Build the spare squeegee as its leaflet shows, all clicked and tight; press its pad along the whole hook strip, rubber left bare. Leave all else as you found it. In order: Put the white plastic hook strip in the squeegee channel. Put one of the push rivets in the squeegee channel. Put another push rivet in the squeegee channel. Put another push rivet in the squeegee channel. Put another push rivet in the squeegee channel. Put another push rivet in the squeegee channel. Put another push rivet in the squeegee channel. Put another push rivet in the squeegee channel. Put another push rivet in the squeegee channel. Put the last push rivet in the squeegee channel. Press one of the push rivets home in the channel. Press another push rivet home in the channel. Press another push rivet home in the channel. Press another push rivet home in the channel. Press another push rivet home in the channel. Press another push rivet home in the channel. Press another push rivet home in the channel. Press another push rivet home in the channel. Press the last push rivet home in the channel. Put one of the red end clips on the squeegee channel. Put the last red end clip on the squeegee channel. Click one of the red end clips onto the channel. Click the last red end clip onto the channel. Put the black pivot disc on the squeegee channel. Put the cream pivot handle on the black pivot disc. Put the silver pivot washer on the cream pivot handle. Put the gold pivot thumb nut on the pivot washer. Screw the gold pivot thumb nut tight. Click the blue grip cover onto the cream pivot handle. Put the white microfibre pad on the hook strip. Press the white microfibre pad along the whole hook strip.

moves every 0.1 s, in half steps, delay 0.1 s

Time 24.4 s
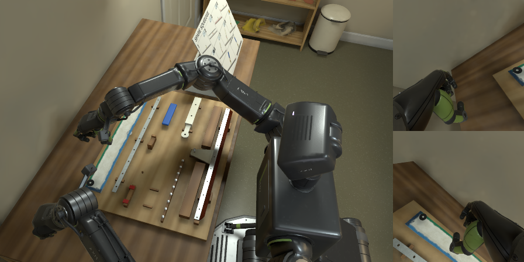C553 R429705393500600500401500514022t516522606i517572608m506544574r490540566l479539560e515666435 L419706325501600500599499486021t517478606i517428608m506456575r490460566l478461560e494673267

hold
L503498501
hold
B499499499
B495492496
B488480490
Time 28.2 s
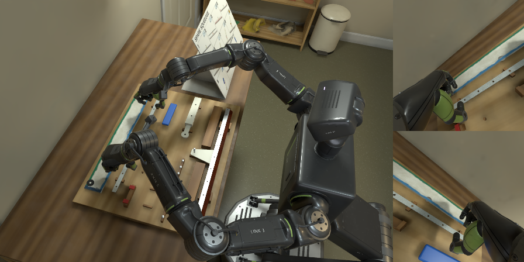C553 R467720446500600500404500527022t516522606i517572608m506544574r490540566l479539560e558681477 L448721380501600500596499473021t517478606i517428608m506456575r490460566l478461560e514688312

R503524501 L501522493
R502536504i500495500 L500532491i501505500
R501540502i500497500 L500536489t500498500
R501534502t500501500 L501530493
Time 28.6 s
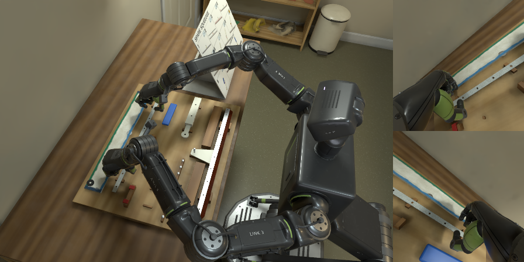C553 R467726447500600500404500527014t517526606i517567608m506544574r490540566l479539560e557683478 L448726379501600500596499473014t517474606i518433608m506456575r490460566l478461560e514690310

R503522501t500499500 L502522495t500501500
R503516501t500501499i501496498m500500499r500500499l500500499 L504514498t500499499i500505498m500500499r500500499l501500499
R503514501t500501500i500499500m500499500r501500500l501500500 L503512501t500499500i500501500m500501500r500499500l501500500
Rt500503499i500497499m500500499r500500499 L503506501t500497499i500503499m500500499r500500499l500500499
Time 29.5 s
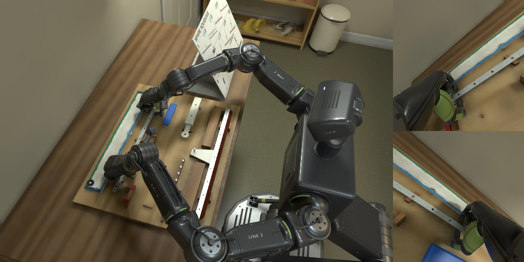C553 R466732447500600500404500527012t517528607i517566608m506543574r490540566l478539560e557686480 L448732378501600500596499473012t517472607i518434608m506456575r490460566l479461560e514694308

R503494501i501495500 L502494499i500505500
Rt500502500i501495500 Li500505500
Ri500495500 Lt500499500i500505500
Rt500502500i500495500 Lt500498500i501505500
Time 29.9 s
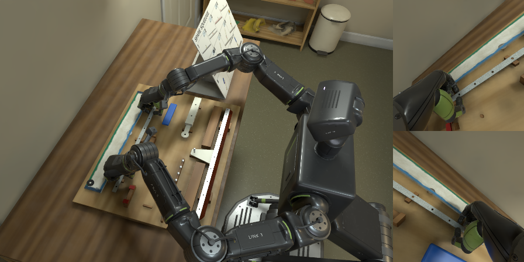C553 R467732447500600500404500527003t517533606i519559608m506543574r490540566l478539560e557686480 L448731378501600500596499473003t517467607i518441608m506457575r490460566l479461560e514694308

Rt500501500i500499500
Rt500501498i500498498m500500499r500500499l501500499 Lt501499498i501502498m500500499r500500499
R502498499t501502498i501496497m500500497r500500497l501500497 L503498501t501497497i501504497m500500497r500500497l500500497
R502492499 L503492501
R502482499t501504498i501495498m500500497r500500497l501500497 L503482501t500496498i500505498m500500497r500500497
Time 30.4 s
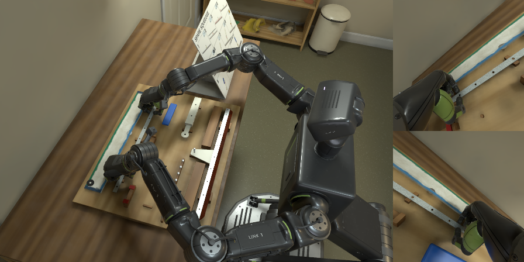C553 R467732447500600500404500527002t517533606i518557608m506543573r490540565l479539559e557686480 L448731378501600500596499473002t518467606i519442608m506456574r490460565l479461559e514694308

R506468499m500500497r500500497l500500497 L505466502m500500497r500500497l501500498
R512456497m500500497r500500497 L513456499m500500497r500500497l501499498
R533450492t500503499m500500497r500500497l500500498 L535450491498500501500m500500497r500500497l500500498e512472488
R561452484 L559450485m500500497r500499497l500500498e519472469
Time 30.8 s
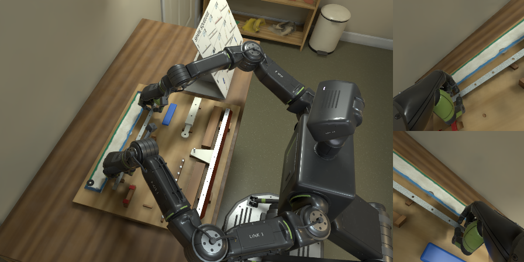C553 R468725447500600500404500527002t518534606i519557608m506543569r490540561l479539555e559682480 L449724377501600500596499473002t517467607i518442609m506456569r490460561l479460555e515690307

R585468475m500500497r500501498l500501498 L583466476e524480452
R597484472 L599484471m500500497l500499498
R603496471 L603496471
R605498470499498498500m500501499r499501499l500501499e546480530 L603496471m500499498r500499499l500499499
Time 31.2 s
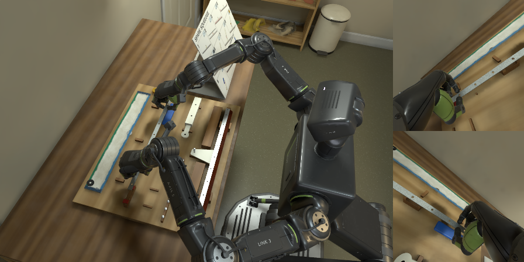C553 R483719442499600500404499527002t517534607i519557608m506544566r490541559l479540553e566678485 L465719373500600499596500473002t517467607i518442609m506456566r490459559l479460553e519687298

R605498470 L603496471
R605496470 L604496469
R605498470 L604496469e533494457
R603502471 L602500469e533492461
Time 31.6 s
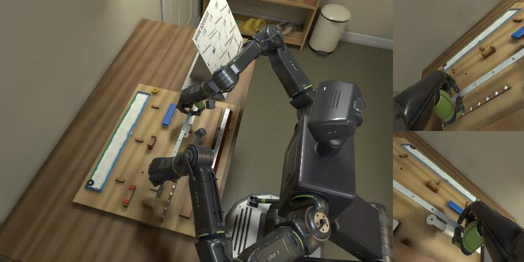C553 R508719435499600500404499526002t518534607i519557608m506544565r490541558l478541552e578674492 L489718366500600499596500473003t518467607i518442609m506455564r490459558l478459552e528687285

R600512473 L599512471e530498465
R592526476 L592524474
R572532481 L572530479
R550530489 L550530484
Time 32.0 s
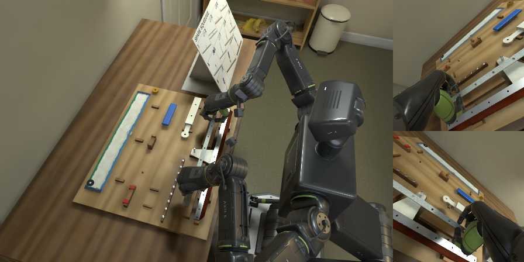C553 R527721430499600500404499526002t518534607i519557608m506544565r490541558l478541552e582672494 L508721361500600499596500473003t518467607i518442609m506455564r490459558l478459552e532687279

R526526495 L525526493
R510522498 L510522498
R502514499
hold
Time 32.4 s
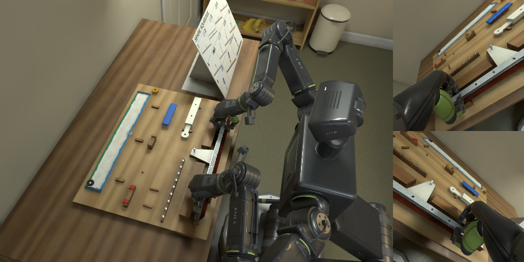C553 R534727428500600500404500526002t518533607i519557608m506544565r490541558l478541552e582673494 L515726359500600499596499473003t518467607i518443609m506455564r490459558l478459552e534689276

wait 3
L501500502
R498500501 L498500501
hold
hold
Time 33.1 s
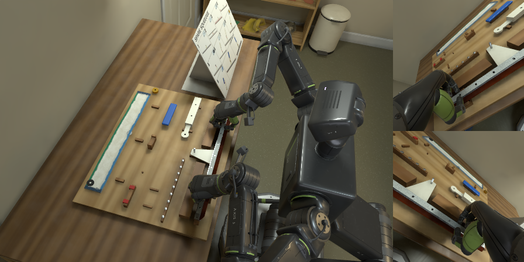C553 R533728428500600500404500526002t518533607i519557608m506544565r490541558l478541552e582673494 L514727359501600499596499473003t518467607i518442609m506455564r490459558l478459552e534689276

hold
R502500499 L500502500
R502502499 L500506500
R500504500 L502508499
R500504500 L502506499
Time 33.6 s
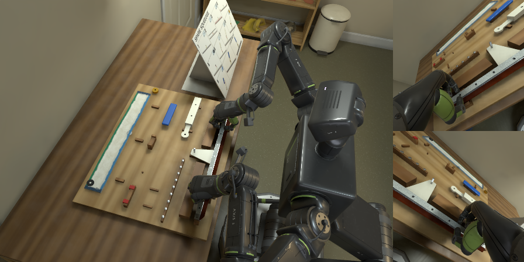C553 R533728428500600500404500526002t518533607i519557608m506544565r490541558l478541552e582673494 L514728358501600499596499473003t518467607i518442609m506455564r490459558l478459552e534690276

L500504500
hold
hold
R502500499t500502499i500498499e504494498 L500500500t499498499i500503499
R502498499t500500501i500499500 L500498500t499500500i500501500
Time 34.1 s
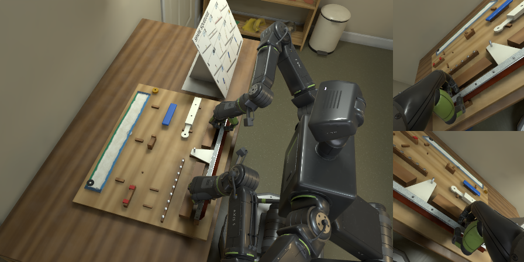C553 R533728428500600500404500526002t518534607i519557608m506544565r490541558l478541552e582673494 L514728358501600499596499473003t518467607i518442609m506455564r490459558l478459552e534690276

Rt500498500i500502500 Lt500502500i500498500
R501496502t500495502i500504500 L501496502t500505501i499496499
R502484504 L499484503
R507474510t500496501 L497474508498502501500i500497500
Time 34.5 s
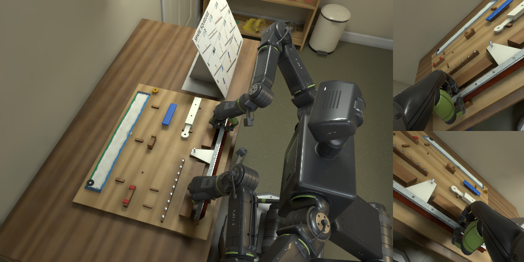C553 R533728428500600500404500526005t517532607i518559608m506544565r490541558l478541552e582673494 L514728358501600499596499473005t518469607i518441608m506455564r490459558l478459552e534690276

R525472531500504500500t500501499i499503500m500499503r500500502l500500502 L490476526494516505500t500499499i500497500m500501504r500500502l500500502
R542476556500508500500t500502498m500500506r500500504 L481484546490532511500t500498499i500498500m500500506r500501504
R557480573500508500500m500500506l501498505 L474490560485542515500m500500506l500501505
R562484580500508500500i500500499m500500506r500500504e598540553 L470496566483546516500m500500506e470486546
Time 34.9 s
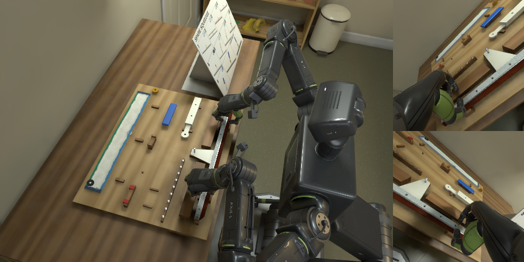C553 R538723434500600500404500529008t517530607i518563608m506544568r490541560l478541554e590674499 L511724363497600495592501462009t518470607i518437608m506456568r490459560l478459554e531687281

R564486583500510500500m500500502r500500502l500499504e605548547 L467498569483548516500i500501500r500500502l501501504e473488547
R563486581500510500500m500500502r500500502l500500502e601558540 L467496568486548517500m500500502r500500502e474494545
R562484580500510500500m500500502r500500502l500500502 L468498565486548517500m500500501e474498545
R562484580501510497500 L469500562485548515500r500500502l500500501
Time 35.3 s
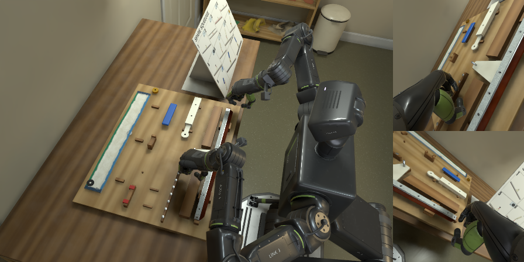C553 R551720451499600499407500536008t517531606i518563608m506544572r490541564l478539558e612685509 L504723378482597486573504432008t518470607i518437608m506456573r491460563l479461559e524685291

R563484581501508497500r500499501 L472500554487542515500
R560484580502508499500r500499501 L478504543490534513500r500500502
R558486575502510499500 L487512525494520507500
R552486567501508497500 L493518510499508503500
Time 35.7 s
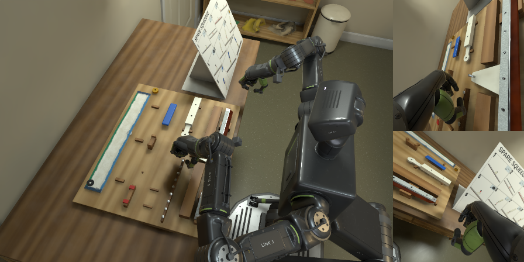C553 R565717469499600499409500542007t517531606i518563608m506543574r490541566l478539560e631702513 L497724390467593484548502412007t518469607i518437608m506456574r491460565l479461560e520685300

R539488548501506497500 L498512501
R525492531502504499500 L499504498
R511494515
hold
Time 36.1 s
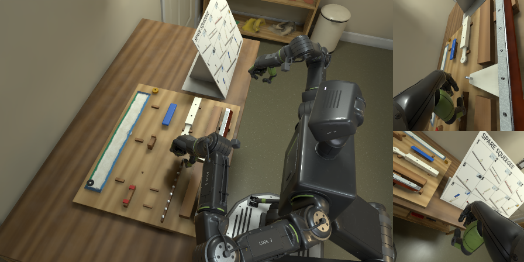C553 R574715480500600499411500546007t517531606i518563608m506543574r490540566l478539560e639712512 L496726391465593485545502411007t518469607i518437608m506456574r491460566l479461560e519687301

hold
hold
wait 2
R498498496 L498500496
R498498495
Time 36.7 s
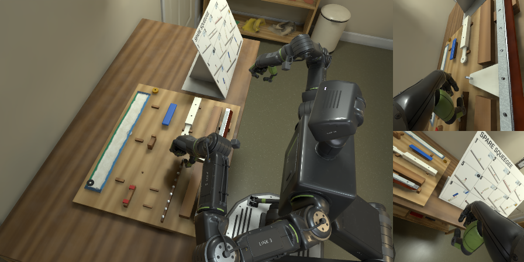C553 R574715481500600499411500546007t517531606i518563608m506543574r490540566l478539560e640713511 L496726391465593485545502411007t518469607i518437608m506456574r491460566l479461560e519687301

hold
hold
hold
L501506497t500498499i500502499
L500512496t500496498i501504498m500500498r499500498l500500498
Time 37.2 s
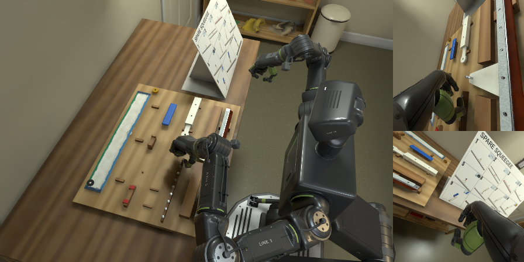C553 R574715481500600500411500546007t517531606i518563608m506543574r490540566l478539560e639712512 L496726391465593485545502411007t518469607i518437608m506456574r491460566l479461560e519687300

L498510496t500499499i500502499m500500501r499500500l500501500
Lt500500501i500499501m500500501r500500501
Ll500500501
hold
Lt499495500i500505500
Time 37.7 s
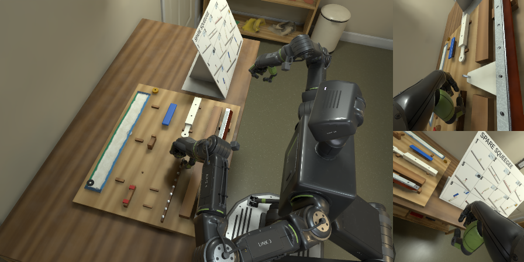C553 R574715481500600500411500546007t517531606i518563608m506543574r490540566l478539560e639712512 L496728391465593485545502411005t518468607i518438608m506456574r490460566l478461560e518688300

hold
Lt500496500i501506500
Li501505500
Lt501504500i501505500
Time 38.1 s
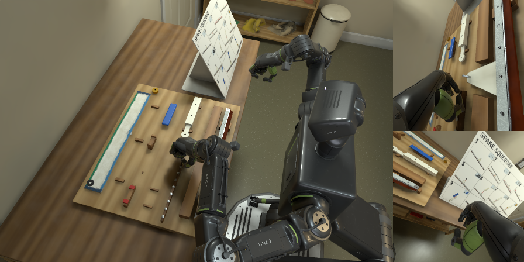C553 R574715481500600500411500546007t517531606i518563608m506543574r490540566l478539560e639712512 L496728391465593485545502411000t517463607i519444608m506456574r490460566l478461560e518688300

Lt500502499i500501499
Lt500499498i500502498m500500498r500500498l501500498
Lm500500497r500500497l501500497
Li500502499m500500497
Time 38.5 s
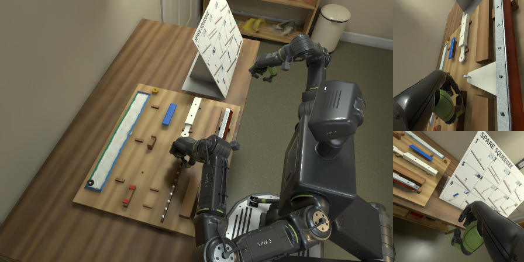C553 R574715481500600499411500546007t517531606i518563608m506543574r490540566l478539560e639712512 L496728391465593485545502411000t518465606i519446608m506456573r490460565l479461559e518688300

L499500498t500498499i500503499m500500497r500500497l500500497
Lm500500497r500500497
L499492498t500497499m500500497l500499498
L499484498m500500497r500499498
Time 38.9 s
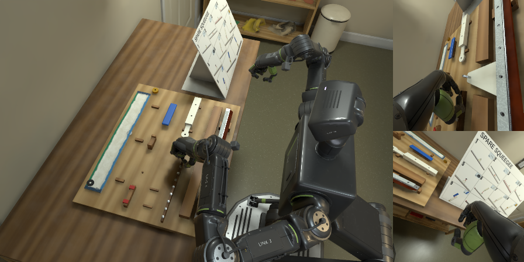C553 R574715481500600499411500546007t517531606i518563608m506543574r490540566l478539560e639712512 L496728391465593485545502411000t518465606i519446608m507456569r490460561l479461555e518688300

L499474498l500499499
L503466503i501503498
L518462520r499499499e503470525
L532464543499500498500e498460549
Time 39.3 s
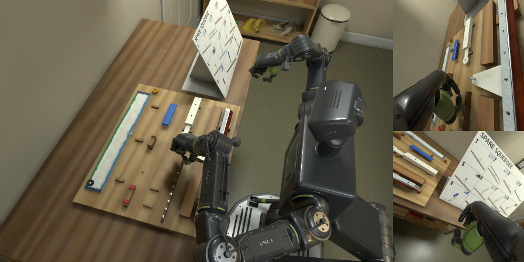C553 R574715480500600500411500546007t517531606i518563608m506543574r490540566l478539560e639712512 L497722392466593485545502411000t517465606i519446608m507456567r490459560l479460554e519686301

R500498500 L548480564e492464571
L557494578497500499500e493466587
L560500580497500499500e497468596
L560500580499500498500e502472598
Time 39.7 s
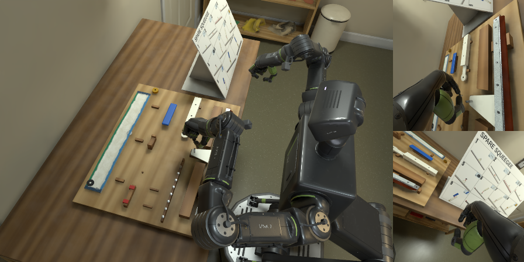C553 R574715481500600500411500546007t517531606i518563608m506543574r490540566l478539560e639712512 L507719406466593483545500411000t517465606i519446608m507456567r490458559l478460554e518678315

L560500580499500498500e508476597
L562500580499500498500e515478598
L562498580499500498500e522482598
L560498580499500498500e528486597
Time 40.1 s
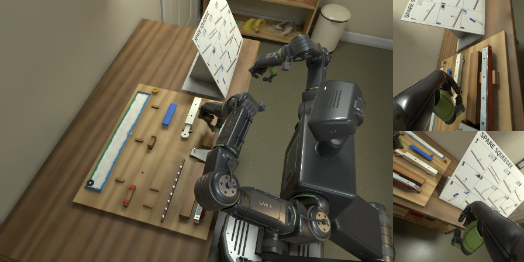C553 R574715481500600500411500546007t517531606i518563608m506543574r490540566l478539560e639712512 L521719424468593482545498411000t517465606i519446608m507456567r490458559l478460554e520672336

L558500577499502498500e533490593
L556502571499502498500e533492584
L542508554
L529516535
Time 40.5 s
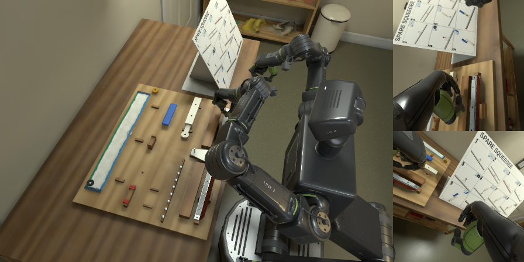C553 R574715481500600500411500546007t517531606i518563608m506543574r490540566l478539560e639712512 L533719441469593481545496411000t517465606i519446608m507456567r490458559l478460554e526670356

L515522515
L508524503
hold
L501504497
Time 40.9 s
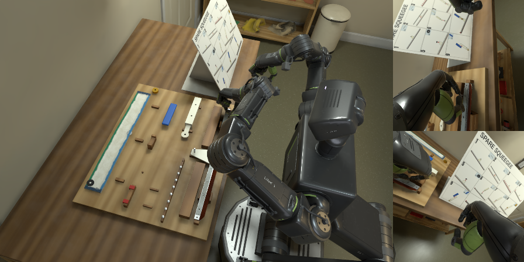C553 R574715481500600500411500546007t517531606i518563608m506543574r490540566l478539560e639712512 L536724444469593481545497411000t517465606i519446608m507456567r490458559l478460554e528671362

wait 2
L499500498
L499502498
L499504498
L498504496
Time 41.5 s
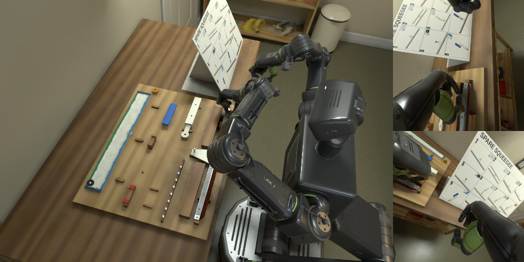C553 R574715481500600500411500546007t517531606i518563608m506543574r490540566l478539560e639712512 L537725444469593481544497410000t517465606i519446608m507456567r490458559l478460554e528672362

L498504496
L499502498
L499502498
L499502498
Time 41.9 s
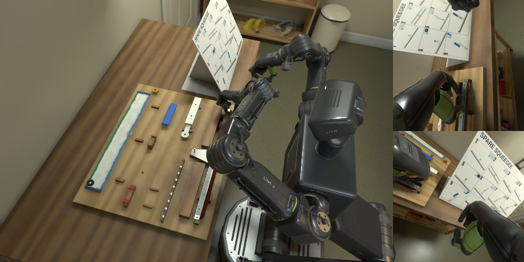C553 R574715481500600500411500546007t517531606i518563608m506543574r490540566l478539560e639712512 L536725444469593481544497410000t517465606i519446608m507456567r490458559l478460554e528672362

hold
hold
L501500497
L501502497
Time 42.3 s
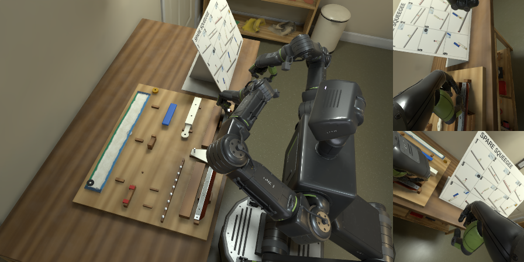C553 R574715481500600500411500546007t517531606i518563608m506543574r490540566l478539560e639712512 L536726444469593481544497410000t517465606i519446608m507456567r490458559l478460554e527672362

L499504498
L499504498
hold
hold
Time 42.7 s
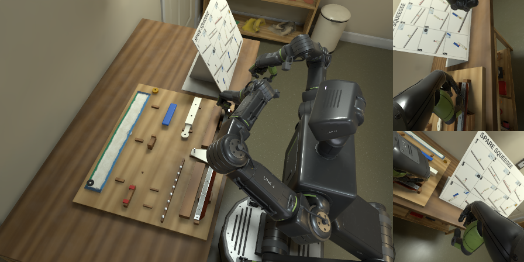C553 R574715481500600500411500546007t517531606i518563608m506543574r490540566l478539560e639712512 L537726444468593481544497410000t517465606i519446607m507456567r490458559l478460554e527672362

L499498498
L499494498t502496498
L499488498
L499486498
